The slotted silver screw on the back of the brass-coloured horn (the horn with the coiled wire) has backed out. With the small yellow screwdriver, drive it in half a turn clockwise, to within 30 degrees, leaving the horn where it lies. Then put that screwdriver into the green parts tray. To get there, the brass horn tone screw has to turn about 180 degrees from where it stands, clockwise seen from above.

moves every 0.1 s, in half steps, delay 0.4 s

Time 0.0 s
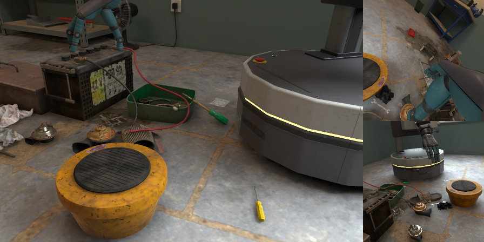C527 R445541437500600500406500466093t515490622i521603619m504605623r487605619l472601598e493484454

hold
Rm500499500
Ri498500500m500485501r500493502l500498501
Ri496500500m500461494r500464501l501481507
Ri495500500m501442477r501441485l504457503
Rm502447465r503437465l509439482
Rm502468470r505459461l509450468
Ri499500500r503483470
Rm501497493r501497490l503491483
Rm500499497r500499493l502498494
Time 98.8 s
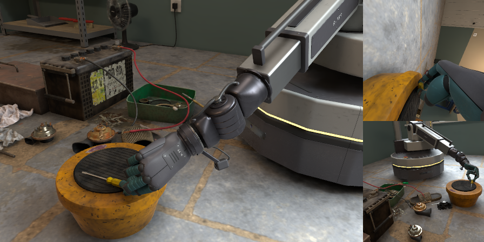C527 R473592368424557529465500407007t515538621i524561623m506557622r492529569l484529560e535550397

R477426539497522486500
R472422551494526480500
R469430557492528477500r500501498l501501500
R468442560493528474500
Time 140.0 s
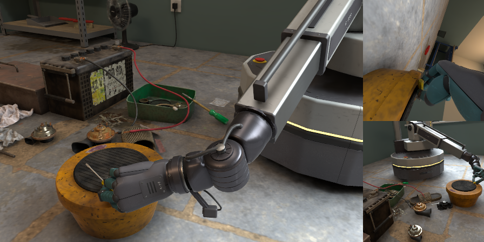C527 R466593364436540566428500430007t514537622i524560622m506558623r492529572l484530562e531559370

R497478508500504496500r500500496l500501498
R493460517498508492500
R489444526497512486500
R486436537494516480500t501513495r500500497
R481436546491520475500t501514495i498492498
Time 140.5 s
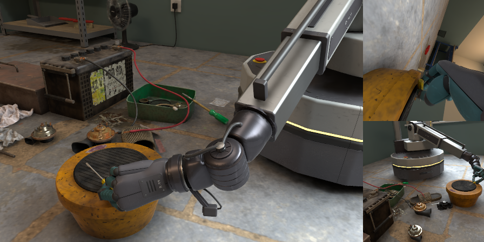C527 R466592365437541566428500431007t515537622i524560622m506558623r492528568l483530559e531558370

R480442551489520470500t502516494i498491498m500493497
R479450554488518468500t502517493i498490497m500492496
R479458554486516469500t502518492i498490497r500501498
R479464554484516470500
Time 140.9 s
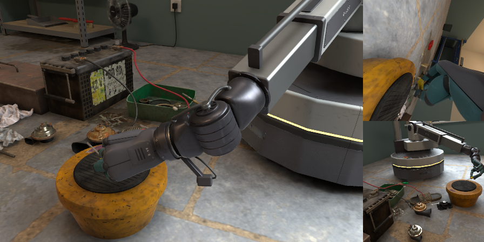C527 R464580371449550570422507438007t515537622i524560622m506558623r492528566l483531557e526544372

R480468556484514470500
R477472559482512469500
R475474560479510468500
R475476560478508471500
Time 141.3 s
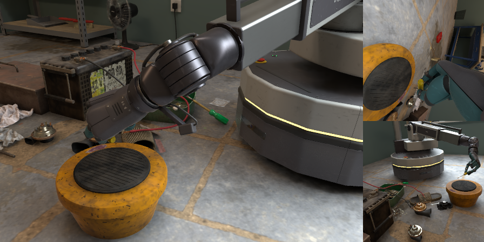C527 R461571383472566570418520447007t514537622i523559622m506557623r492529565l483531557e515526380

R474482566478506471500
R472488571476506472500
R468490573474506473500
R467496576473506474500
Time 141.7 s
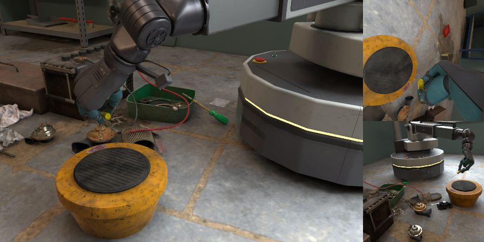C527 R457565395494579561419532450007t514537622i523560622m506557623r492529564l483531557e502514393

R464502582471504475500
R463506585470504477500
R462508587469504480500
R461512588468504483500
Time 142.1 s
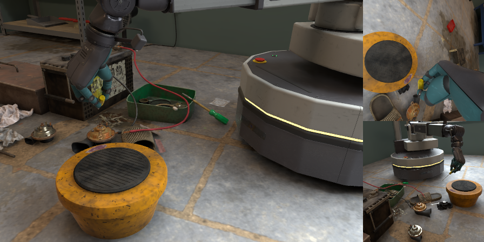C527 R451563409514588545425539447007t514537622i523560622m506557623r492529564l483531557e488506412

R462518587467502484500
R462522587464502487500
R463526585463502490500
R465528579464502492500
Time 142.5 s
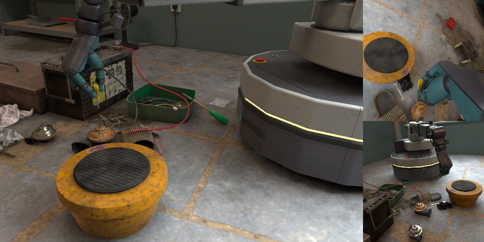C527 R445565424528592527429539441007t514537622i523560622m506558623r492529564l483531557e472506437

R467536576465500494500
R468542573463500494500
R473544564464500496500
R477540551470502500500
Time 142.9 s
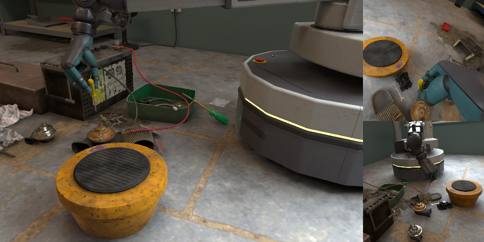C527 R437569442537593502432529433007t514537622i523560622m506558623r492529564l483531557e460513464

R482534539476502501500
R488528529482502500500
R492518520488502499500
hold
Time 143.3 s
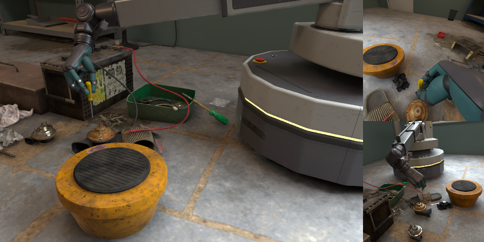C527 R430578457541588475433511427007t514537622i523560622m506558623r492529564l483531557e451527489

hold
hold
R500506500
R502512499500502500500
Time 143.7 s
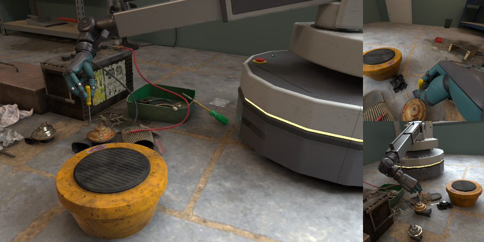C527 R428583462541584464432502427007t514537622i523560622m506558623r492529564l483531557e448537499

R502514499
R503512501500502500500
R503512501500502500500
R503512501500504500500
R502510499
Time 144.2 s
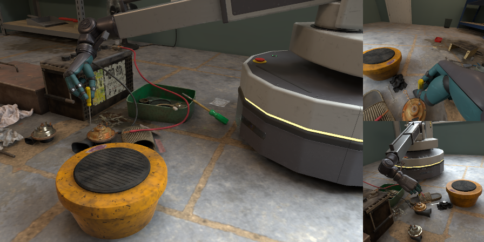C527 R428584462541584464432502427007t514537622i523560622m506558623r492529564l483531557e448538500

R502508499
hold
hold
Rt502517493i499489497m500493497
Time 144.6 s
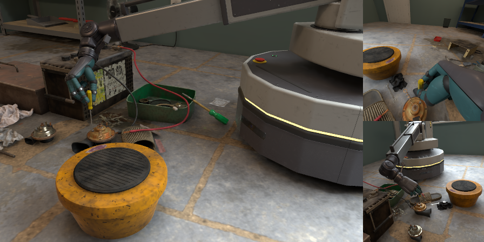C527 R428587462540584463430502428007t514537622i523560622m506558623r492529564l483531557e450540500

hold
hold
R499500503
R499502503
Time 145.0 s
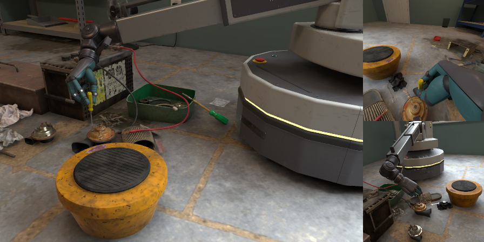C527 R429588462540584463430502429007t514537622i523560622m506558623r492529564l483531557e450541500

hold
R500504500
hold
R500504500
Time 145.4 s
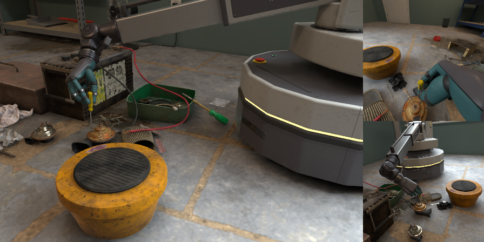C527 R429588463540584463430502429006t513537622i524558622m506558623r492529564l483531557e450541500

R500504500
R500504500
R500502500
R500504500t504518493
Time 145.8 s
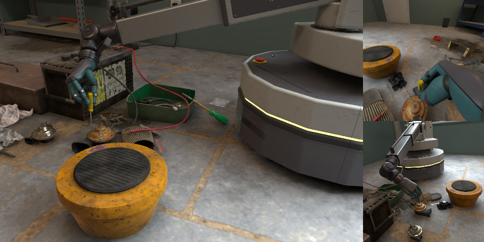C527 R429589463540584463430502429006t513537622i524558622m506558623r492529564l483531557e450542500

R500506500
R500500500
hold
hold
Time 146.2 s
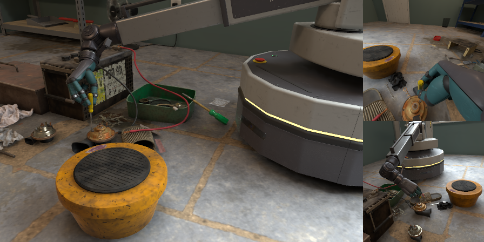C527 R429589463540584463430502429006t513537622i524558622m506558623r492529564l483531557e450542500

hold
hold
hold
R500496500
R500494500
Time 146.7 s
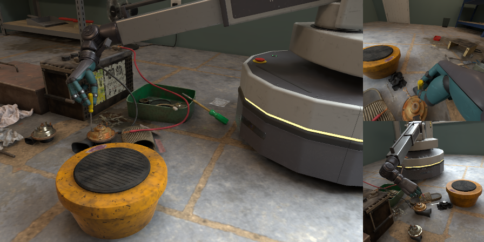C527 R429589463540584463430502429006t514536622i524558622m506558623r492529564l483531557e450542500

R500492500t505519492
R500494500
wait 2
R500500500502502499500
R497500499505502497500
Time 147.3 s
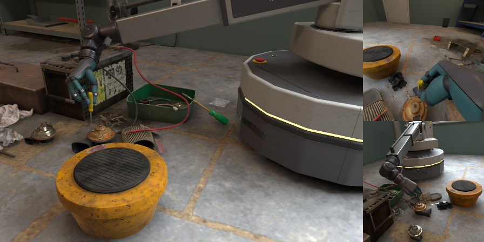C527 R429588463540584463430502429006t514536622i524558622m506558623r492529564l483531557e450541500

R497502499504502495500
R497502499504502495500
hold
R498500501504502498500
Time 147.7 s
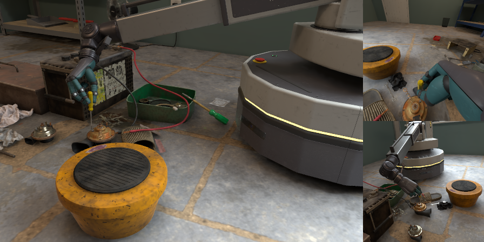C527 R429588463540584463429503429007t514536622i524558622m506558623r492529564l483531557e450541500

hold
hold
hold
R501500497
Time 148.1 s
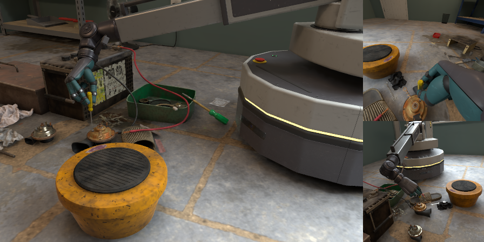C527 R428588463542584465429506430007t514536622i524558622m506558623r492529564l483531557e449540499

hold
hold
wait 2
R500502500
hold
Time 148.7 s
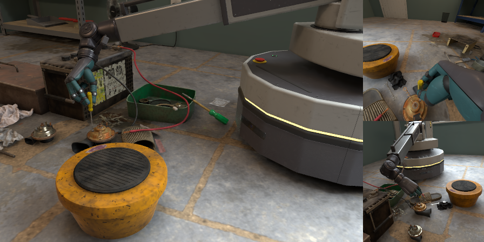C527 R428588462542584466428507431007t514536622i524558622m506558623r492529564l483531557e449540498

R500504500
hold
R500504500
hold
R500502500
R500500500
